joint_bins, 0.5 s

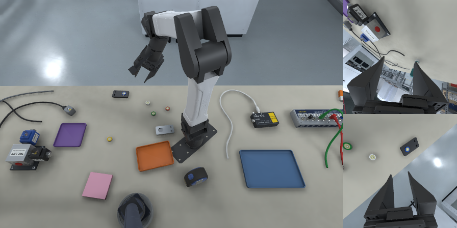R joints -15 1 114 50 71 49, 375 -295 94, 31 25 -92, 82 42 39, 40. L joints -25 -16 123 46 63 -8, 328 345 122, 56 -24 -79, -7 94 -34, 75. Camera -107 -46 632, 42 -36 -84, -65 -76 0

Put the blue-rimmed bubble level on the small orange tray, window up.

180 138 119 103 165 37 137 128 128 128 128 128 128 255
